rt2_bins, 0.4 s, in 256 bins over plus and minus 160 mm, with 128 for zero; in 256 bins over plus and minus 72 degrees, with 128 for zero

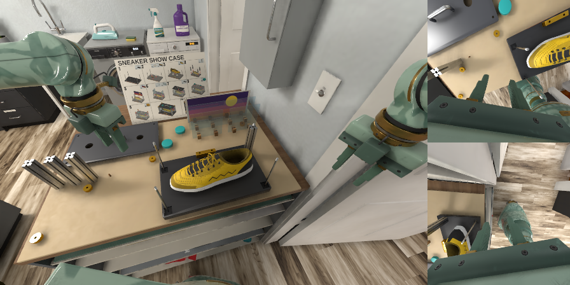R 377 -260 1098, 0 0 -100, -76 -65 0, 38. L 382 314 1094, 0 -1 -100, -24 -97 1, 44. Base. Head 9 47. Camera 131 12 1414, 67 10 -73, 15 -99 0

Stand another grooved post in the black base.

0 128 128 128 128 128 128 167 128 177 122 128 127 100 154 128 128 128 128 128
